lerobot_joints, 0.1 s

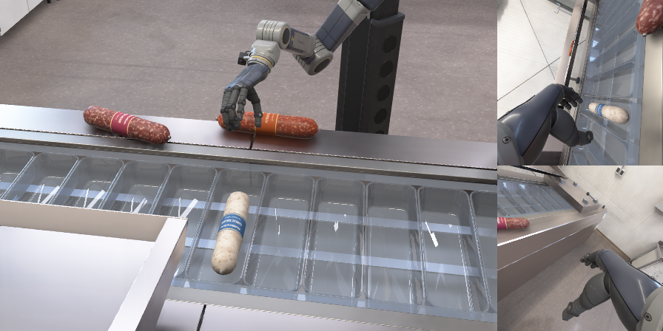R joints 80 82 -61 122 67 -93 61, 429 -319 1147, 9 13 -99, 91 -42 2, 96, tips 15 -12 123, 21 106 124, 4 106 125, -13 107 122, -28 104 102. L joints -38 38 51 97 -39 -60 -32, 596 291 1021, 21 53 -82, -97 2 -24, 62, tips 15 -9 124, 21 -85 126, 4 -85 126, -13 -86 122, -27 -88 109. Torso joints 636. Camera 1351 1362 1811, -48 -67 -57, -81 59 -1
{"right_j1.pos": 79.8, "right_j2.pos": 82.4, "right_j3.pos": -61.3, "right_j4.pos": 121.7, "right_j5.pos": 67.4, "right_j6.pos": -92.8, "right_j7.pos": 61.0, "right_grip.pos": 100, "right_thumb_x.pos": 14.9, "right_thumb_y.pos": -12.0, "right_thumb_z.pos": 123.1, "right_index_x.pos": 21.1, "right_index_y.pos": 105.6, "right_index_z.pos": 124.2, "right_middle_x.pos": 3.9, "right_middle_y.pos": 106.3, "right_middle_z.pos": 125.3, "right_ring_x.pos": -12.6, "right_ring_y.pos": 106.7, "right_ring_z.pos": 121.6, "right_little_x.pos": -28.2, "right_little_y.pos": 104.3, "right_little_z.pos": 102.2, "left_j1.pos": -38.5, "left_j2.pos": 38.5, "left_j3.pos": 51.0, "left_j4.pos": 96.9, "left_j5.pos": -38.6, "left_j6.pos": -60.0, "left_j7.pos": -31.6, "left_grip.pos": 64, "left_thumb_x.pos": 14.7, "left_thumb_y.pos": -8.7, "left_thumb_z.pos": 124.3, "left_index_x.pos": 21.2, "left_index_y.pos": -85.2, "left_index_z.pos": 125.5, "left_middle_x.pos": 4.3, "left_middle_y.pos": -85.3, "left_middle_z.pos": 125.6, "left_ring_x.pos": -12.6, "left_ring_y.pos": -85.7, "left_ring_z.pos": 121.6, "left_little_x.pos": -27.4, "left_little_y.pos": -88.2, "left_little_z.pos": 109.3, "t1.pos": 636.1}

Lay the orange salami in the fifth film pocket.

{"right_j1.pos": 79.8, "right_j2.pos": 82.4, "right_j3.pos": -61.3, "right_j4.pos": 121.7, "right_j5.pos": 67.4, "right_j6.pos": -92.8, "right_j7.pos": 61.1, "right_grip.pos": 100, "right_thumb_x.pos": 14.9, "right_thumb_y.pos": -12.0, "right_thumb_z.pos": 123.1, "right_index_x.pos": 21.1, "right_index_y.pos": 105.6, "right_index_z.pos": 124.3, "right_middle_x.pos": 3.9, "right_middle_y.pos": 106.3, "right_middle_z.pos": 125.3, "right_ring_x.pos": -12.6, "right_ring_y.pos": 106.7, "right_ring_z.pos": 121.6, "right_little_x.pos": -28.2, "right_little_y.pos": 104.3, "right_little_z.pos": 102.2, "left_j1.pos": -48.1, "left_j2.pos": 37.2, "left_j3.pos": 52.4, "left_j4.pos": 99.3, "left_j5.pos": -53.2, "left_j6.pos": -63.1, "left_j7.pos": -14.6, "left_grip.pos": 64, "left_thumb_x.pos": 14.7, "left_thumb_y.pos": -8.4, "left_thumb_z.pos": 124.6, "left_index_x.pos": 21.2, "left_index_y.pos": -85.7, "left_index_z.pos": 125.6, "left_middle_x.pos": 4.4, "left_middle_y.pos": -86.0, "left_middle_z.pos": 125.7, "left_ring_x.pos": -12.6, "left_ring_y.pos": -85.9, "left_ring_z.pos": 121.7, "left_little_x.pos": -28.1, "left_little_y.pos": -88.3, "left_little_z.pos": 109.2, "t1.pos": 636.0}
